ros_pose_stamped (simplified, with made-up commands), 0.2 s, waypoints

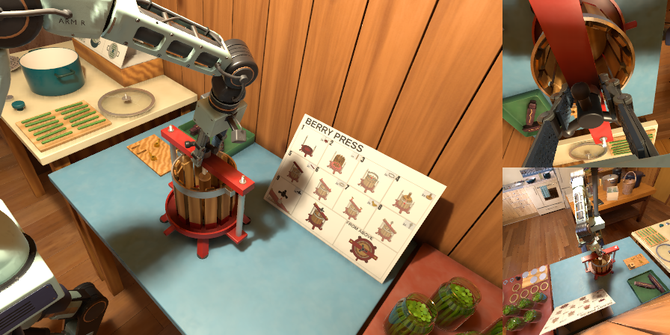R 497 -79 260, 0 32 -95, -100 0 0, 41. Base. Camera 79 -570 787, 58 48 -66, 68 -73 7
pose: {position: {x: 0.4972, y: -0.0791, z: 0.2598}, orientation: {x: -0.698, y: 0.698, z: 0.115, w: 0.111}}
gripper: {position: 0.0405}
base: {forward: 0.0000, left: 0.0000, turn_left: 0.000}

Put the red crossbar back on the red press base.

pose: {position: {x: 0.4960, y: -0.0790, z: 0.2565}, orientation: {x: -0.698, y: 0.699, z: 0.116, w: 0.108}}
gripper: {position: 0.0558}
